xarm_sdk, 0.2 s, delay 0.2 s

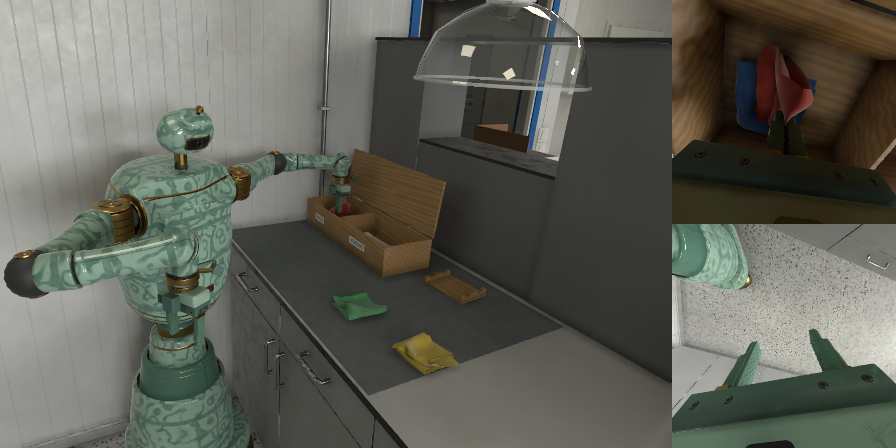R 425 -342 1040, -1 0 -100, 100 -1 -1, 68. L 195 775 989, 0 1 -100, 86 -52 -1, 3. Base. Camera 1125 -976 1644, -44 83 -34, 87 49 5
right.set_servo_cartesian([424.7, -342.0, 1040.4, -179.7, -0.1, 89.5])
right.set_gripper_position(528)
left.set_servo_cartesian([195.5, 775.0, 989.5, -179.6, -0.4, 58.9])
left.set_gripper_position(21)
base.move(0.0, 0.0, 0.0)

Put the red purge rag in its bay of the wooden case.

right.set_servo_cartesian([424.6, -341.9, 1040.1, -179.6, -0.1, 89.5])
left.set_servo_cartesian([216.4, 762.7, 966.8, -179.9, -0.5, 58.9])
left.set_gripper_position(0)
base.move(0.0, 0.1, 0.0)
